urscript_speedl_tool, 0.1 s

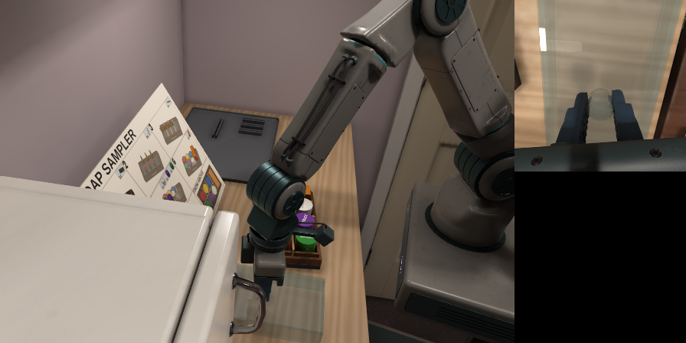R 53 612 498, -1 100 1, 2 1 -100, 23. Camera 1521, 4 58 81, 100 -7 0

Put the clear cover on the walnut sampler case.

speedl(in_tool([0.022, -0.063, -0.139, -0.07, 0.01, 0.77]), a=5)
rq_move(224)
